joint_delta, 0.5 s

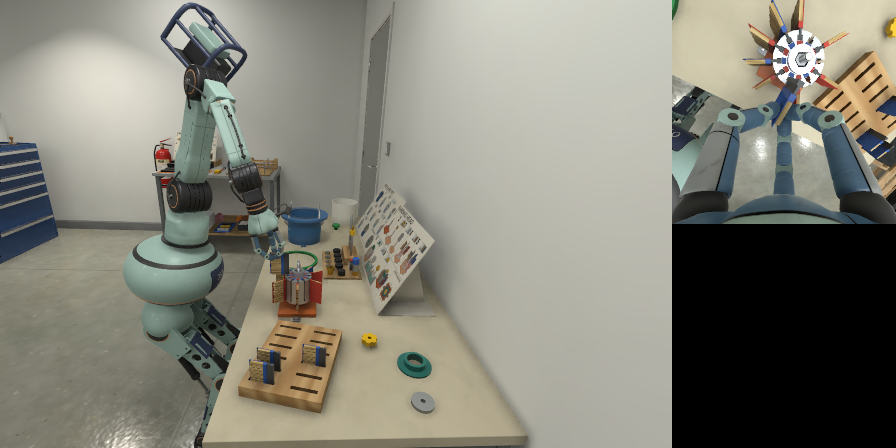R joints 46 2 133 38 34 14, 289 -220 188, 29 5 -96, 3 -100 -4, 4, tips 0 -13 146, 7 5 144, -7 4 144. Torso joints 247. Base. Camera 407 -1137 612, 7 94 -33, 100 -6 5

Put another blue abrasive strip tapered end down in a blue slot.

R501507499506500479496t500514493i500492498m501491497 B500500500
